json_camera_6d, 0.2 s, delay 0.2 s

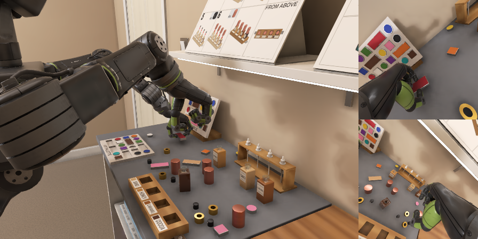R 32 26 675, 4 95 32, 90 -17 40, 18, tips 17 24 106, 17 70 108, 6 43 74, -10 40 66, -21 39 60. L 4 75 1144, 4 95 31, -93 15 -34, 11, tips 17 -28 106, 18 -65 108, 6 -44 66, -10 -40 59, -21 -40 54. Base. Camera 448, -4 -95 -31
{"right": {"position": [0.032, 0.026, 0.675], "rotation": [-0.430, -0.271, 0.861, 0.902, -0.171, 0.396], "gripper": 0.018, "thumb": [0.017, 0.024, 0.106], "index": [0.017, 0.070, 0.108], "middle": [0.006, 0.043, 0.074], "ring": [-0.010, 0.040, 0.066], "little": [-0.021, 0.039, 0.060]}, "left": {"position": [0.004, 0.075, 1.144], "rotation": [0.374, 0.273, -0.886, -0.927, 0.153, -0.344], "gripper": 0.011, "thumb": [0.017, -0.028, 0.106], "index": [0.018, -0.065, 0.108], "middle": [0.006, -0.044, 0.066], "ring": [-0.010, -0.040, 0.059], "little": [-0.021, -0.040, 0.054]}, "base": [0.000, 0.000, 0.000]}

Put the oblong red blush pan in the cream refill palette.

{"right": {"position": [0.032, 0.026, 0.675], "rotation": [-0.430, -0.271, 0.861, 0.902, -0.171, 0.396], "gripper": 0.018, "thumb": [0.017, 0.024, 0.106], "index": [0.017, 0.070, 0.107], "middle": [0.006, 0.043, 0.074], "ring": [-0.010, 0.040, 0.066], "little": [-0.022, 0.040, 0.059]}, "left": {"position": [-0.005, 0.070, 1.139], "rotation": [0.377, 0.264, -0.888, -0.925, 0.143, -0.351], "gripper": 0.000, "thumb": [0.017, -0.033, 0.104], "index": [0.019, -0.058, 0.105], "middle": [0.006, -0.045, 0.063], "ring": [-0.010, -0.042, 0.056], "little": [-0.022, -0.042, 0.051]}, "base": [0.000, 0.000, 0.000]}
